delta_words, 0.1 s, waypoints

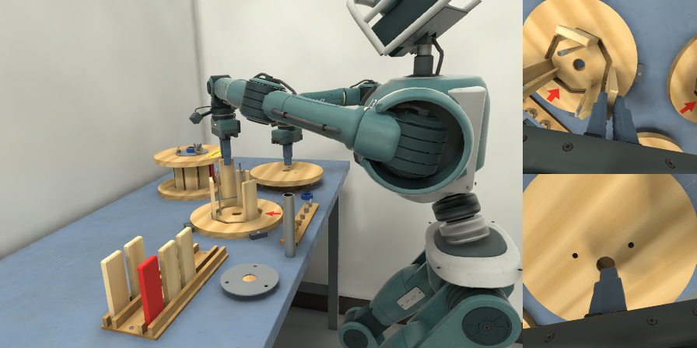R 79 344 1332, 0 100 0, 73 0 69, 0. L -113 267 1085, 1 100 -1, -37 1 93, 9. Base. Camera 424, -1 28 96, 100 5 0

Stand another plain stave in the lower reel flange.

R right 0 tipaway 0 L down 18 tipaway 0 close 9 B500500500
